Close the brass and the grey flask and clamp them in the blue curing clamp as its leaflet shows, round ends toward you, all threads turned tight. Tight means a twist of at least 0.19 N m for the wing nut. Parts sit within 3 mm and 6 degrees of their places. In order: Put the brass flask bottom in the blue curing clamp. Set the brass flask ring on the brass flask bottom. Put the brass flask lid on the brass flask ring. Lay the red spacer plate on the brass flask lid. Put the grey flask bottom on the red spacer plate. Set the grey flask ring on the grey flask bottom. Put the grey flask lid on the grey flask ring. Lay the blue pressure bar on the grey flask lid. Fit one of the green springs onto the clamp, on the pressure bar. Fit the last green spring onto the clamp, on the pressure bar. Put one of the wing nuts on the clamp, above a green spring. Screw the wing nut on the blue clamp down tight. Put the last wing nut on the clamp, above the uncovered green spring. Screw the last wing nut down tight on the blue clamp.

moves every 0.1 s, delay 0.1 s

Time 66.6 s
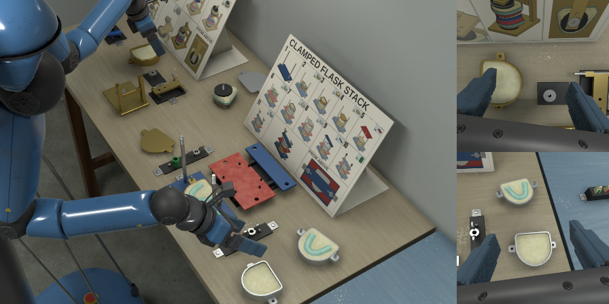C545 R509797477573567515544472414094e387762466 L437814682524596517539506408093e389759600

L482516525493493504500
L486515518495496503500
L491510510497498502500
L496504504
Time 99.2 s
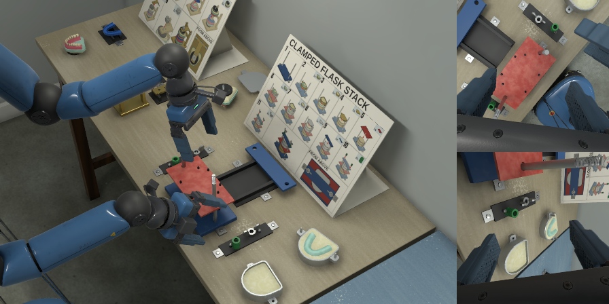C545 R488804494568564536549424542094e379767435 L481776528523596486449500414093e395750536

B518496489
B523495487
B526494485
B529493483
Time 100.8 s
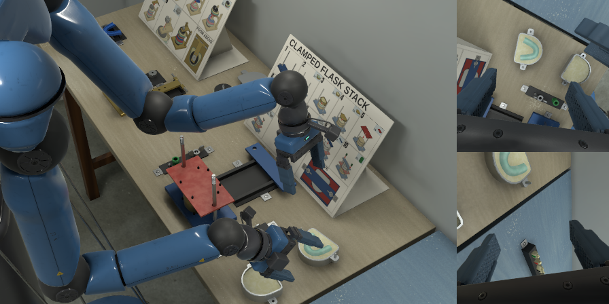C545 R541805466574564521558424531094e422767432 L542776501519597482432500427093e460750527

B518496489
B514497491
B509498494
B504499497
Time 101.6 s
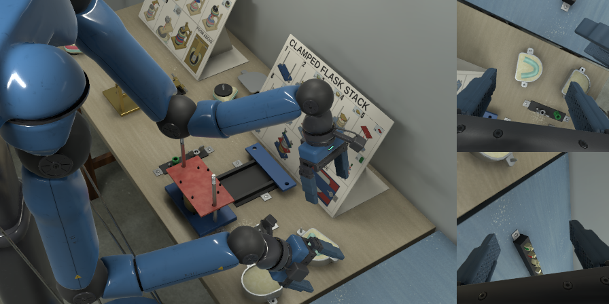C545 R549804460574564518559424529094e427767431 L551776495518597481429500429093e468750525

hold
L501513499
L500528499
L499541500
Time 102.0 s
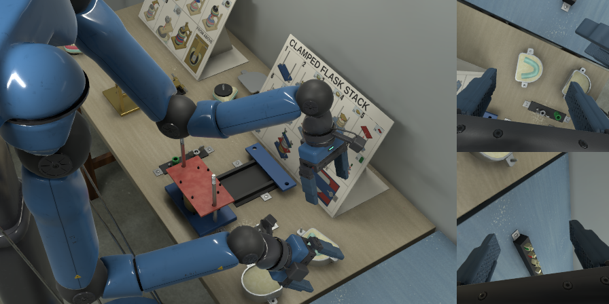C545 R549805460574564518559424529094e427767430 L551780495518597481429500429093e467751525

L499550500
L499554499
L499554499
L500548499
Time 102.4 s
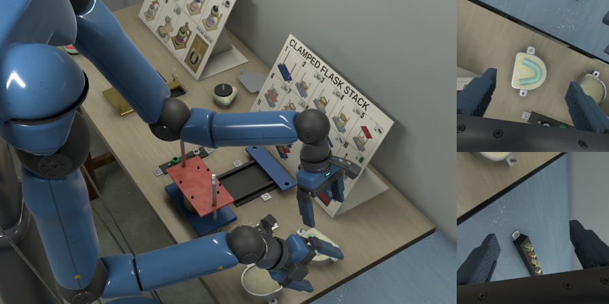C545 R549804460574564518559424529094e427767430 L551803495518597481429499429093e463754526

L500541499
L499532500
L499523500
L499511500
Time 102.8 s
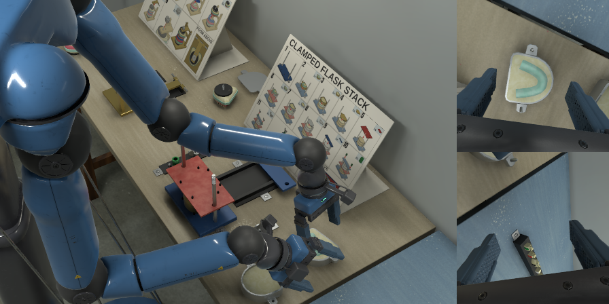C545 R549805460574564518559424529094e427767430 L551820495518597481429499429093e463753526

hold
L500500500501501500500
hold
L500499500500500500500
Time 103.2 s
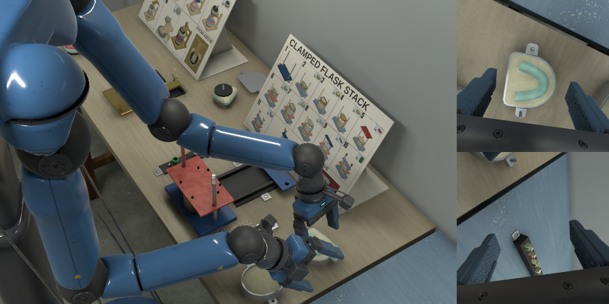C545 R549804460574564518559424529094e427767430 L550821495518597482429500430093e463753526

hold
L500501500
L499511500
L499520500
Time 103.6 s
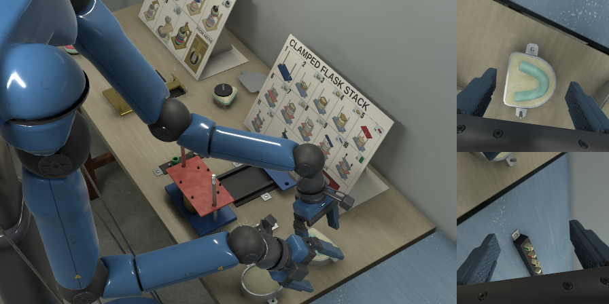C545 R549804460574564518559424529094e427767431 L551822495518597482429500430093e464753526

L500522500
L500520500
L500516500
L500511500
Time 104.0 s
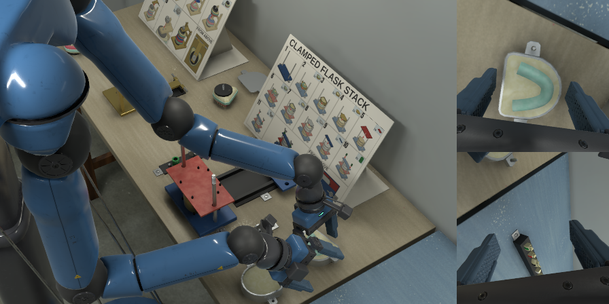C545 R549804460574564518559424529094e427767430 L550832495518597482429500430093e466751525

L500505500
hold
hold
hold
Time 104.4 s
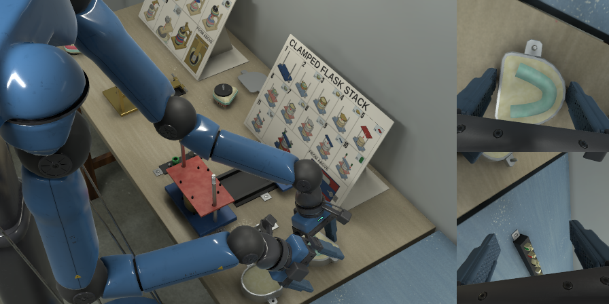C545 R549804460574564518559424529094e427767431 L550834495518597482429500430093e467751525

hold
L499501500
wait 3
L500500500500500500480
hold
hold
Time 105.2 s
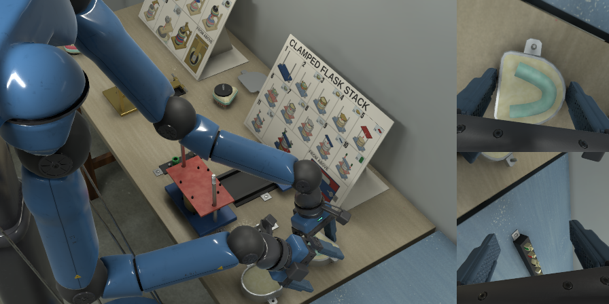C545 R549804460574564518559424529094e427767430 L550834495518597482429500430093e467751525

hold
hold
hold
L500493500
L499483500
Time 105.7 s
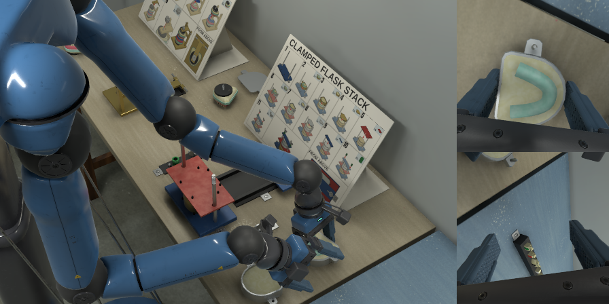C545 R549804460574564518559424529094e427767430 L550834495518597482429500430083e466751525

L499470500
L497459501
L488455504500501500500
L474457510499503500500
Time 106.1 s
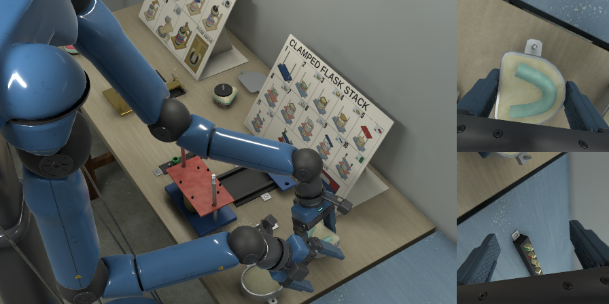C545 R549805460574564518559424529094e427767430 L549820495518597482429500430083e460755527

L464465514499504500500
L460475516500504500500
L462483515500504501500
L467487512500504501500
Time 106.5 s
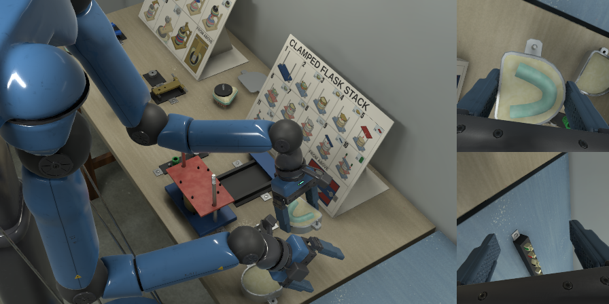C545 R549804461574564518559424529094e427767431 L534806501517596480425500434083e445762532

L474490509500504500500
L479492507
L486495505501501500500
L494497502501501500500
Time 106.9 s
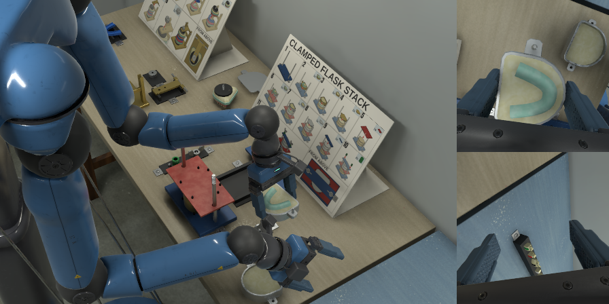C545 R549804460574564518559424529094e427767431 L523802505517596480422500437083e437765534

hold
hold
hold
B498503500
